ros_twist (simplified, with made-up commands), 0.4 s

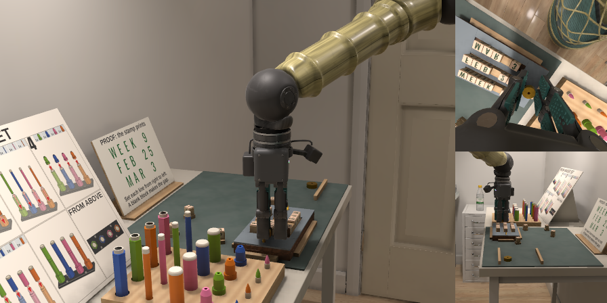R 543 175 839, 0 0 -100, -80 60 0, 24. Camera -220 688 1236, 84 -47 -27, -49 -87 -3

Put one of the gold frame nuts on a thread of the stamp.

twist: {linear: {x: -0.001, y: 0.001, z: -0.013}, angular: {x: 0.00, y: 0.00, z: 0.00}}
gripper: {position: 0.021}
